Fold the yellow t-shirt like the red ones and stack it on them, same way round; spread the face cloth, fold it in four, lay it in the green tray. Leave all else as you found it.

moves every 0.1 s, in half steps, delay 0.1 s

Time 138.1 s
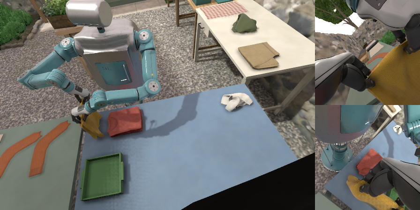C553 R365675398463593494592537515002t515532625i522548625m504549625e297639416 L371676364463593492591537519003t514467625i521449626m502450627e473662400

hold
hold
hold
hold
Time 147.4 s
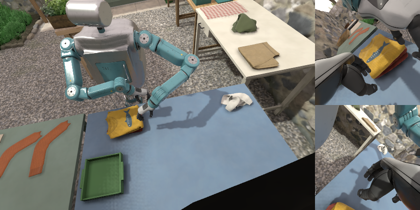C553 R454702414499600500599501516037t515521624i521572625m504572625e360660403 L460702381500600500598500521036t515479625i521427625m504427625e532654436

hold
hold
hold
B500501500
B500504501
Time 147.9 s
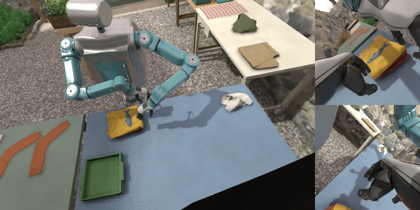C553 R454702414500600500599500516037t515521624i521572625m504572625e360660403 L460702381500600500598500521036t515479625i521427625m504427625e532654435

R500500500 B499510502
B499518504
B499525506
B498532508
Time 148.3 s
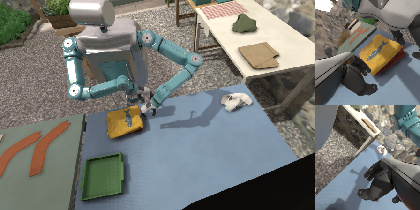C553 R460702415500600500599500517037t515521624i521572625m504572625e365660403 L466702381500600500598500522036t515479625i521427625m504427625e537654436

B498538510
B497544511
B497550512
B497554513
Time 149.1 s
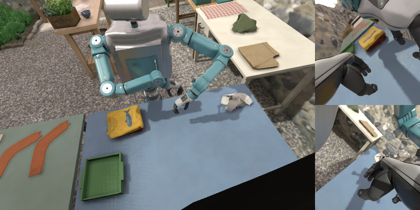C553 R511702422500600500597501524037t515521624i521572625m504572625e414660402 L519702389500600500595500530036t515479625i521427625m504427625e583654448

B495568517
B495569517
B496569517
B496568517
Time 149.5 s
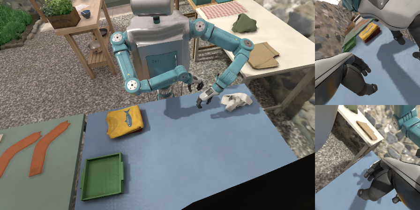C553 R545702429499600500596501529037t515521624i521572625m504572625e449660404 L555702397500600500594500535036t515479625i521427625m504427625e615654459

B496567516
B496564515
B496561515
B496557514
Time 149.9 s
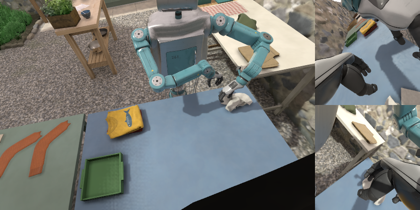C553 R578702437499600500594501534037t515521624i521572625m504572625e483660408 L589702405499600500592501539036t515479625i521427625m504427625e646654471

B497552513
B497547512
B497542510
B498536509
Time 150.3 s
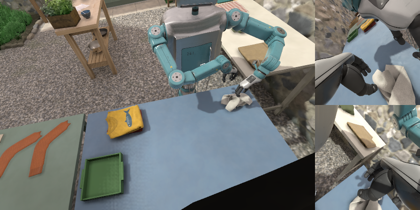C553 R602702445499600500593501538037t515521624i521572625m504572625e510660412 L615702413499600500590501543036t515479625i521427625m504427625e671654482

B499530507
B499523505
B499516504
B499508503
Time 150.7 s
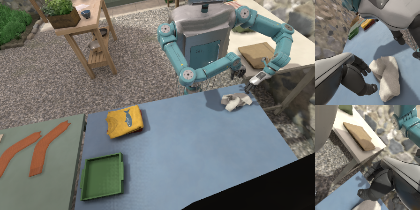C553 R615702449499600500592501540037t515521624i521572625m504572625e525660415 L629702418499600500589501545036t515479625i521427625m504427625e685654489

hold
hold
hold
hold
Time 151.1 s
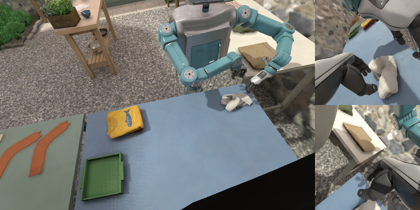C553 R616702450500600500592501540037t515521624i521572625m504572625e528660415 L630702419500600500589500545036t515479625i521427625m504427625e686654490

hold
hold
hold
R487504484t500501500 L504502494502486499500t500497500i500503500m500503500
R475508468500502500500t500507499i500496500m500498500 L506504490504472496500t500493499m500502500
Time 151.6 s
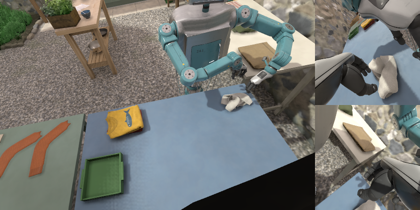C553 R616702450499600500592501540037t515521624i521572625m504572625e526660415 L630702419500600500589500546036t515479625i521428625m504427625e687654490

R467508461500504500500t500502500i500498500 L507504487506468495500t500498500i500501500
R468508463t500506499i500497499 L507504487504468496500t500496499i500501500m500501500
R470508462500502500500t501512497i500492498m500495499 L507504487504468496500t501490498i500506499m500504499
R471508461500504500500t500502500i500499500m500499500 L507506487504468496500t500499500i500501500m500501500
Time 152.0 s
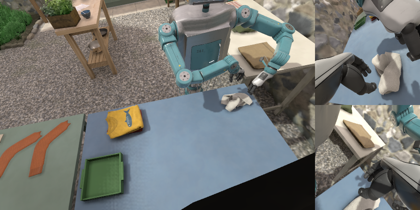C553 R610704442500600500592501538031t515525624i521570625m504571625e520661413 L632703416502600504577496564030t515475624i521430625m504430625e686654490

R469508460t500504499i500496500m500498499 L507504487505468497500t500504501
R468508463500502500500t499492502i500504502m500501501 L507504487507468496500
R470508462500504500500 L509504487506468495500
R470510462t500494501i500503500 L509506487504466494500
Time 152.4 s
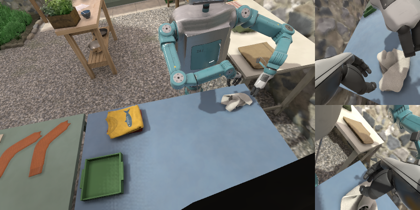C553 R604705434500600500593500536022t515530623i521566625m504568625e512661411 L634704414503600509559491580028t515474624i521431625m504431625e686655489

R469510460500502500500 L507506487504466496500
R469508460500502500500 L507504487504468496500
R470508462500504500500 L509504487506468495500
R471508465 L507504487504470496500
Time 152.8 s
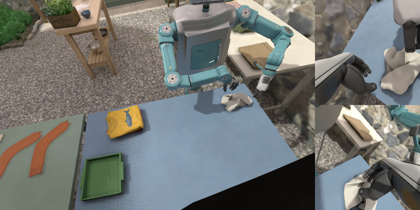C553 R596707425500600500594500534030t515524624i521569625m504569626e502661410 L636705411504599514535485593030t515475624i521431625m504431625e684658485

R482504478500502500500 L505502493503482496500
hold
R500500500 L500500500500500500500
hold
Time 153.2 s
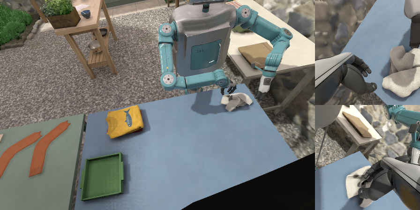C553 R593708421500600500595500533030t515524624i521569625m504569626e499661410 L637706410504598517524483596030t515476624i521431625m504431625e683659484

hold
hold
R499506498500494500500 L496508497510496497500
R499512498500490500500 L494516492519492497500
R499516498500490500500 L489520488523490497500
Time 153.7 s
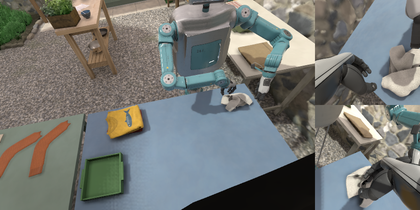C553 R593709421500600500594500535030t515524624i521569625m504569626e499661410 L636707409505598521522478595030t515476624i521431625m504431625e682659482

R499516498500488500500 L489520488524490495500
R499514498500488500500 L490518489522492495500
R498514496500488500500 L492518488522492495500
R496514497500488500500 L491520491522492495500
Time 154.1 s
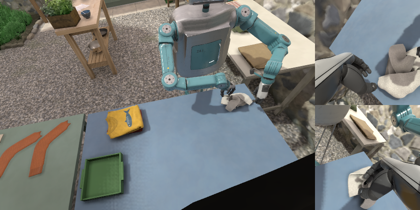C553 R592712420500600500590500543030t515524624i521569625m504569626e500662410 L634711408505592538514461591030t515476624i521431625m504431625e676662472

R497516499500490500500 L491520491522492495500
R500524500500490500500 L495528494523494497500
R502532499502490499500 L498538496523498497500
R502534499502490499500 L500542500523500497500
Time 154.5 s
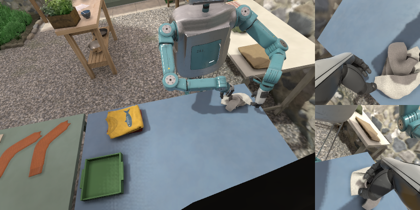C553 R592717420500600500586500550030t515524624i521569625m504569626e502663411 L633716407505584555509445583030t515476624i521431625m504431625e670664464

R503534501502492499500 L500542500519500497500
R505538502 L499542503511500499500
R509542504499498498500e513512509 L502540508
R509534504 L502528513
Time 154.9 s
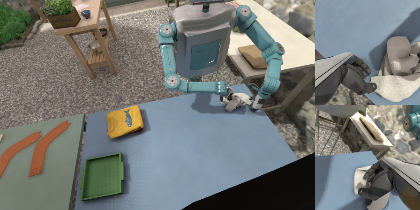C553 R593725420501600501584498554030t515524624i521569625m504569626e504667413 L632725407506576564508436576030t515476624i521431625m504431625e664666459

R505522502 L501516515
R503516501 L502506517
R501510502 L502502517
R501506502
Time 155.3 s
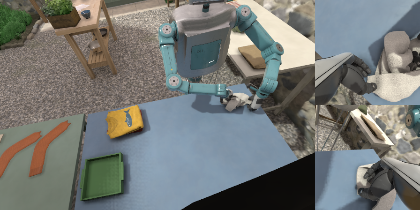C553 R594730421502600501584498555030t515524624i521569625m504569626e506669415 L633728411506577564508436576030t515476624i521431625m504431625e665668462

R500502500 L501500502502500499500
L500500500
Rm500500499
hold
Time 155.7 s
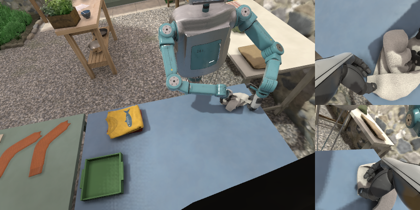C553 R594730421502600501584498555030t515524624i521569625m504569625e506669415 L633728411507576564508435576030t515476624i521431625m504431625e665668463

hold
R499500498m500501500
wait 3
R498500501501498502500 L501498502t500495500i500504500m500504500
R499502503501496502500
R501502502498496501500 L502498504t500495500m500504500
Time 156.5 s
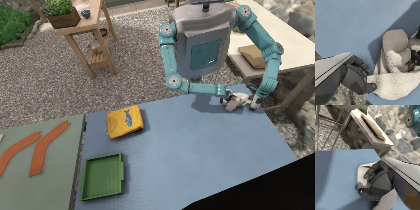C553 R594730421501600501583498555030t515524624i521569625m504570625e506669415 L633728412507576564508435576028t515475624i521432625m504431625e665668463

R500502500498494501500 L502496504t500495500i500504500m500504500
R500500500500494500500 L502496504t500496500m500504500
R498500501500496500500 L502498504t500496500i500504500m500505500
R499502503500496500500 L500498504t500495500i500504500m500505500
